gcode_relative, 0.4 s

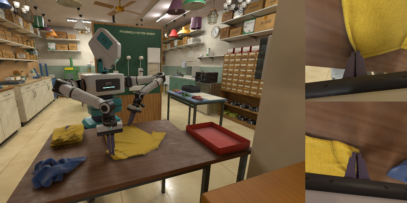R 597 -208 836, 5 -1 -100, -28 -96 -1, 3. L 276 102 818, -8 -35 -93, 18 -93 34, 2. Base. Camera 1298 -511 1306, -74 63 -24, 64 76 0

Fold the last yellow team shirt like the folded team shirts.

T1 G91 G1 X13.9 Y24.7 Z31.8 A0.1 B0.2 C6.6 S0.0
T2 G91 G1 X0.0 Y0.0 Z0.0 A0.0 B0.0 C0.0 S0.0
